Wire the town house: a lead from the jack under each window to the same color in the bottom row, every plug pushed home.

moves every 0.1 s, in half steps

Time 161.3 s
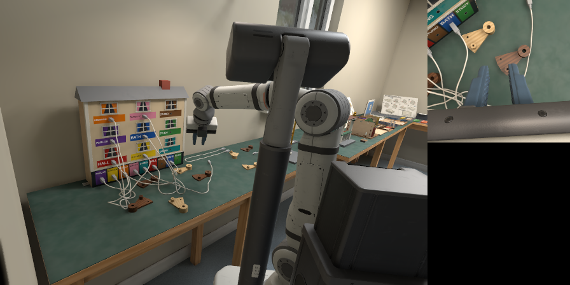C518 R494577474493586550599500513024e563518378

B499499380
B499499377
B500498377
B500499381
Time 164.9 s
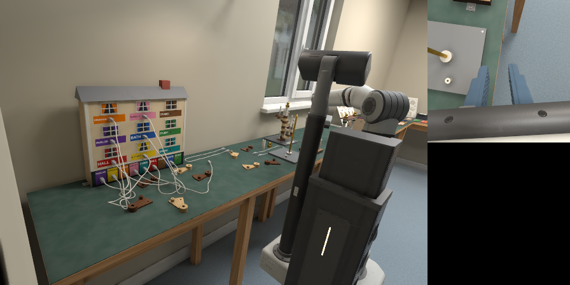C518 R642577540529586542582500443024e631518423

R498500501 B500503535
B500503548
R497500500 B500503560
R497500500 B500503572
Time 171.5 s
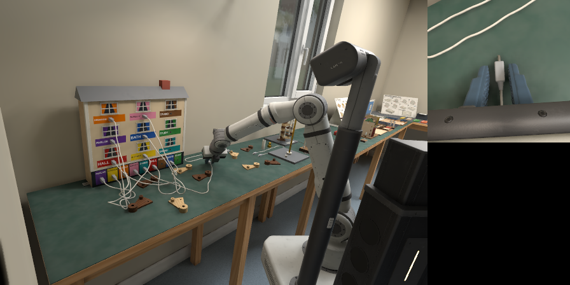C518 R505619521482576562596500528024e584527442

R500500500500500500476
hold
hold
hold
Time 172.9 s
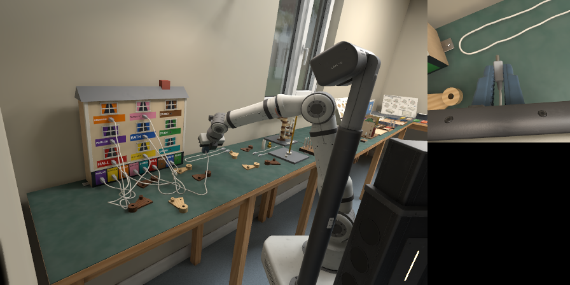C518 R497600515475578557591500541011e589524438

R452426458500468500500
R450450439504470501500
R444482423506476503500
R441508411503480503500
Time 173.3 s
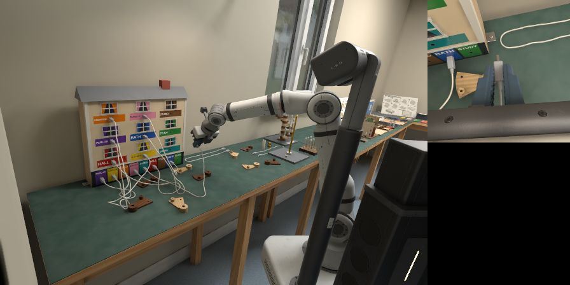C518 R486591500463577552581500559011e591523434

R436520411503484503500
R436520423503486503500
R436520457501488501500
R441518492501492501500
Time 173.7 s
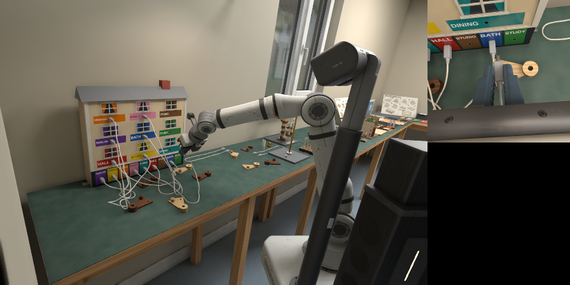C518 R472596488457575550575499566011e584525432

R452516517500496503500
R465510524
R482504518
hold
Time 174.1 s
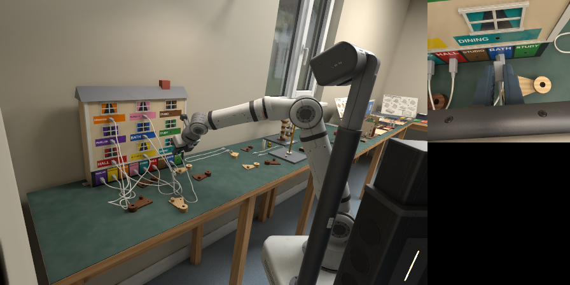C518 R465598491456575549574500567011e577528434

hold
hold
hold
R493500510
R486500520
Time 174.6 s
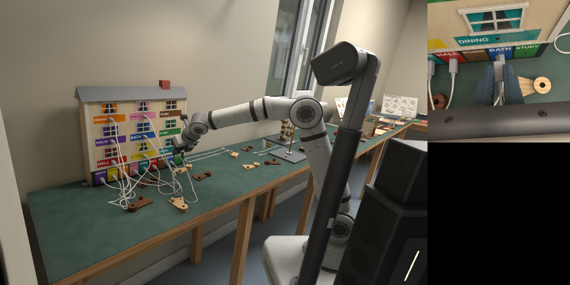C518 R465598492455575549574500567011e577528435

R485500521
R487498516
R490498513
R489500511
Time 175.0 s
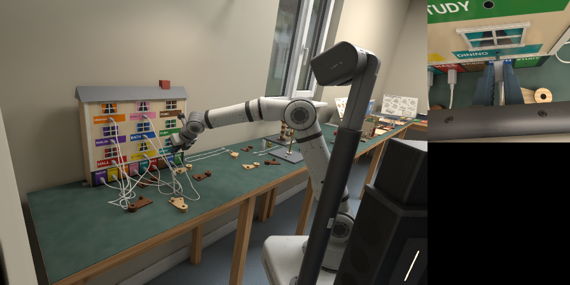C518 R462598496456575549574500567011e574530437

R489498511
R487500513
R486502517501498501500
R485502518
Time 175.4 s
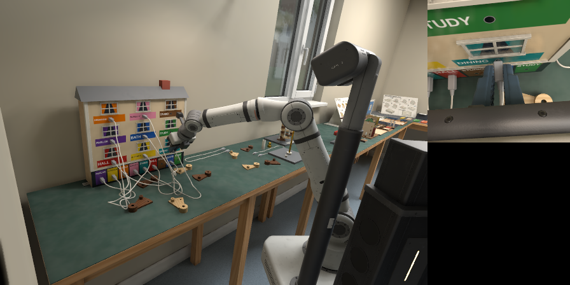C518 R460597498456575549574500567011e572532438

R487502513
hold
hold
R494500506
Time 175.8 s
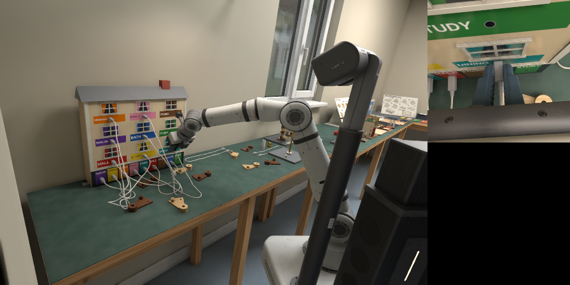C518 R460597498456576548574500567011e571532438

R500500500
hold
R500498500500500500513
hold
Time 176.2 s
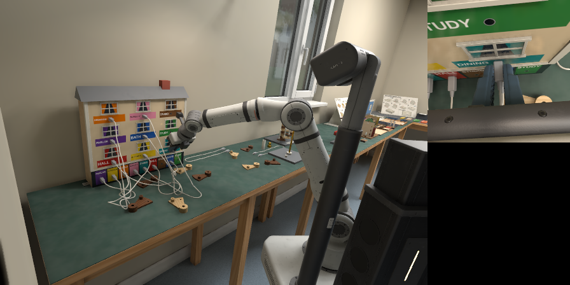C518 R460597498455575549574500567011e572532438

hold
hold
R503498497
R511484486
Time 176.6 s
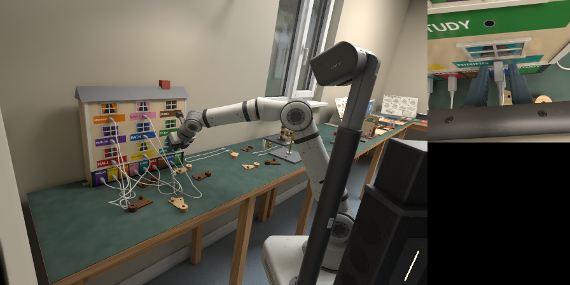C518 R460597498456575549574500567024e572531438

R522468474500504500500
R541456464499514499500
R555454467497526497500
R566468501494532497500
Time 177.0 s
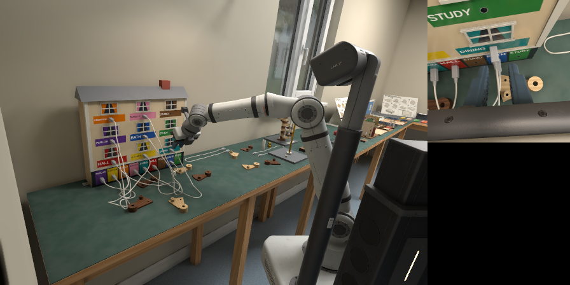C518 R468589491461576552580500559024e579527433

R575490543493534496500
R580508573493536496500
R578512580494536497500
R578512583494536497500
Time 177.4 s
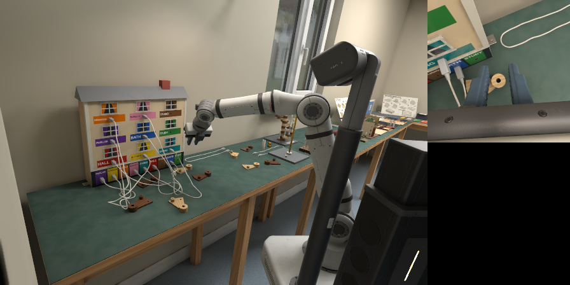C518 R485589504477579557593500537024e583526436

R577512584494534497500
R577512584494534497500
R578514583493536499500
R578512583493536499500
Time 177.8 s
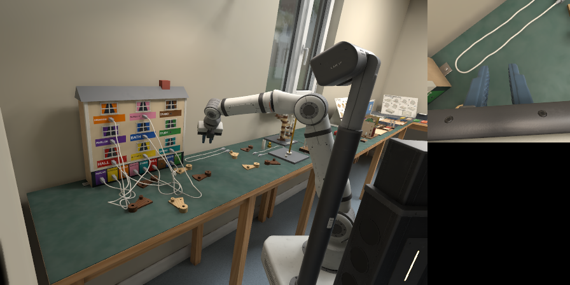C518 R502592522493582556599500511024e584526442

R577512582493534499500
R577514582494534500500
R575512583494534500500
R571512584494536500500
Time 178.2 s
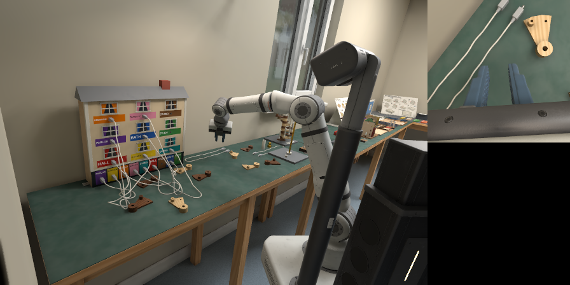C518 R518594540507585552599500485024e584529450

R566510587493536501500
R553508592493536501500
R539512595494536503500
R523528579494536503500
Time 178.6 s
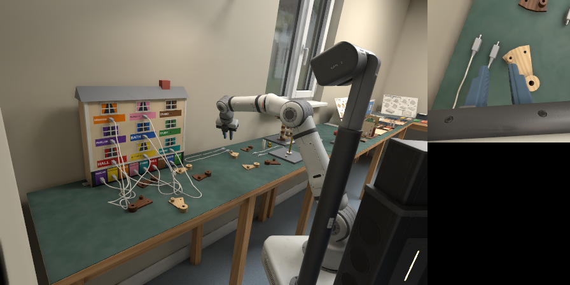C518 R530597560519588543591500459024e580537465

R514540559494534503500
R507546532497526503500
R504542513499518501500
R500522500
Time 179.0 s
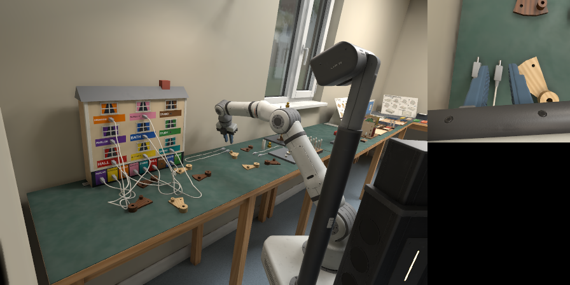C518 R532606568526590536581500442024e576546475

R499508501500502500500
R500500500
hold
R499500499500500500495
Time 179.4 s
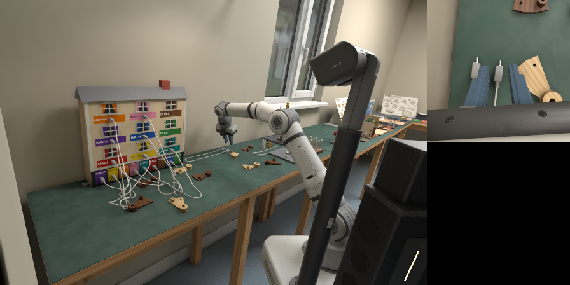C518 R532607568526590535581500441024e575546475

R499504499504504499500
R497510500511506494500
R497518500518512490500
R496524501521516487500
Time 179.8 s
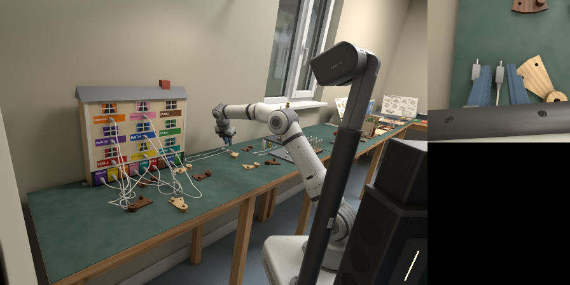C518 R531609568532586541577501437019e573547474

R497526503521516487500
R499522501518512490500
R500520500513508493500
R499520499
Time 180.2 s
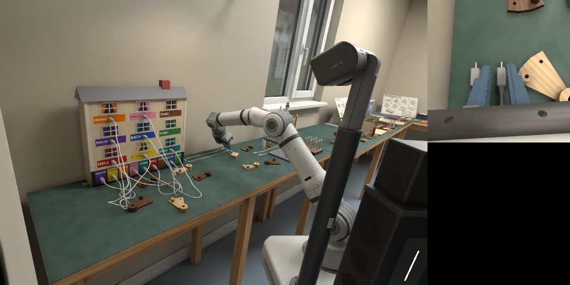C518 R531614569542577548571504430019e569550474

R497518500
R497514503
R497516503
R500514503
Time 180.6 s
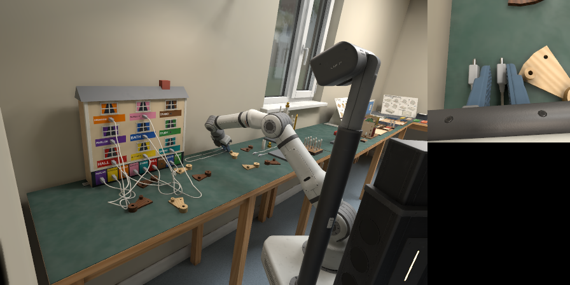C518 R531618569543577548571504430019e568551475

R500508500
hold
R501502499500500500481
hold
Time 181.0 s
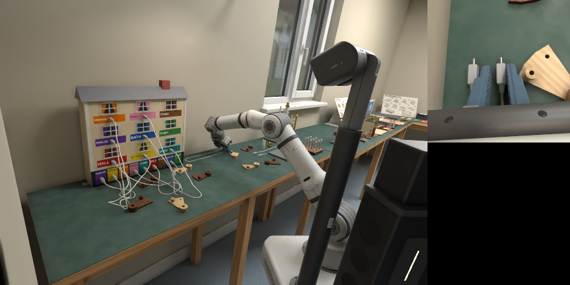C518 R531619569543576548571504430015e568551475

R500502500
hold
hold
hold
R494482492
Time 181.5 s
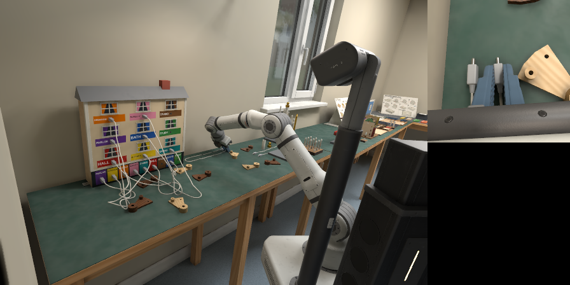C518 R531619569543577548571504430011e568551475

R490460482500498500500
R486442463501492499500
R484436448500486497500
R481432431501480496500
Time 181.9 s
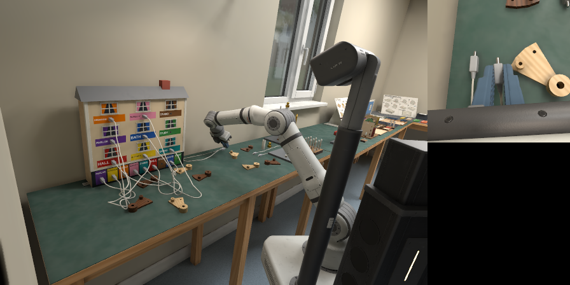C518 R528608562540576551575504434011e570545468

R484430422503476497500
R483428418501474499500
R481428419501474499500
R480430418499474499500
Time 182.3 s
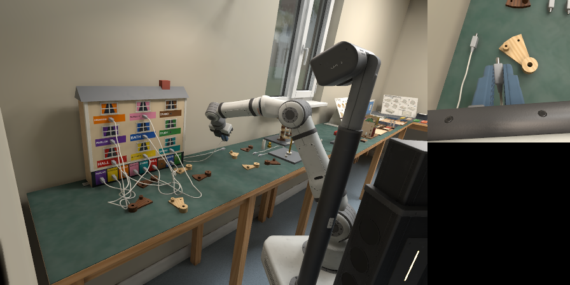C518 R524593545531574559587504450011e578533453

R480432415497474500500
R480434415496474501500
R480436415494474500500
R478436414492474500500
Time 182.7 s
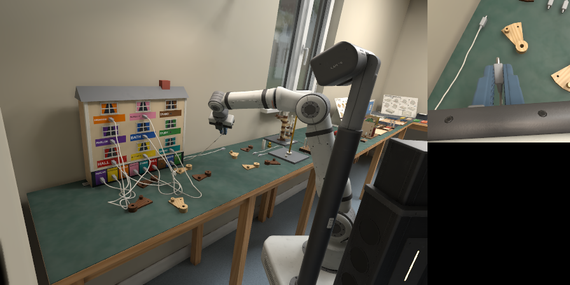C518 R519579526519576562595503468011e587525441

R477436412490474501500
R475438411489474503500
R477440410487474501500
R477440410489472500500
